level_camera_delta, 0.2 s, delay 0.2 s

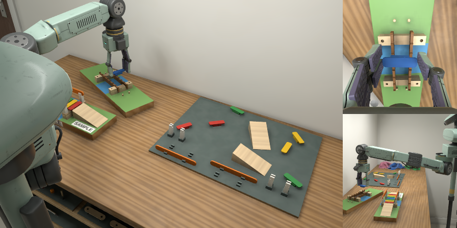R -196 574 1063, 1 100 -1, -79 0 -61, 57. Base. Camera 693, 1 60 80, 100 -2 0

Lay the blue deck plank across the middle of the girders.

R473527527501498501491 B500500500
